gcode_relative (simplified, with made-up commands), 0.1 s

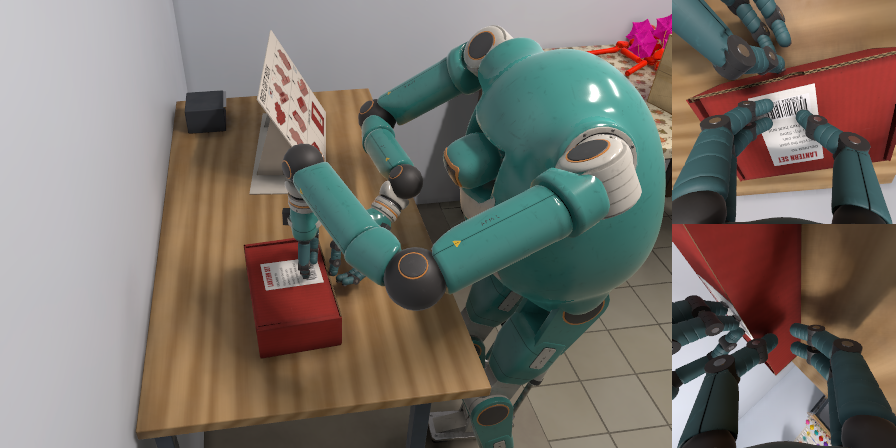R 414 52 56, 66 51 -55, -65 3 -76, 13, tips 0 -15 145, 12 15 147, -12 15 146. L 480 54 92, 1 0 -100, 20 98 0, 25, tips 0 22 146, 12 -20 147, -12 -20 147. Base. Camera 551 963 915, -11 -78 -62, -99 14 0

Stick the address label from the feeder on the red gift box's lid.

T1 G91 G1 X-0.1 Y0.0 Z-0.3 A0.0 B0.0 C0.0 S13.2
T2 G91 G1 X-3.6 Y0.0 Z-0.1 A0.0 B0.0 C1.7 S26.6
